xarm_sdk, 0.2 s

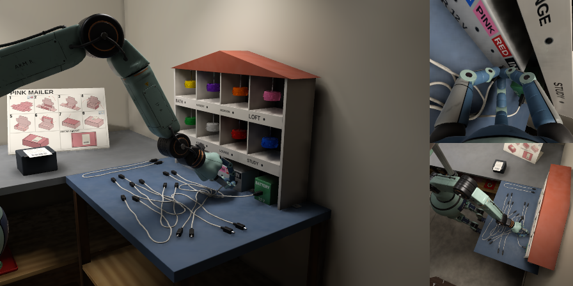R 714 -83 44, 82 -3 -57, 26 -88 41, 3, tips 0 -11 145, 3 1 144, -12 7 145. Base. Camera -17 -975 454, 58 78 -24, 80 -59 1
arm.set_servo_cartesian([713.9, -82.7, 43.7, 144.6, -45.2, 43.0])
arm.set_gripper_position(17)
arm.move_thumb(0.0, -11.0, 144.8)
arm.move_index(2.5, 1.5, 144.0)
arm.move_middle(-12.3, 7.3, 145.2)
base.move(0.0, 0.0, 0.0)

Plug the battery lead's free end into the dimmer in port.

arm.set_servo_cartesian([719.4, -83.5, 41.2, 144.5, -45.2, 44.6])
arm.set_gripper_position(0)
arm.move_thumb(0.0, 5.2, 135.3)
arm.move_index(-6.0, -4.2, 138.7)
arm.move_middle(6.1, -6.5, 132.9)
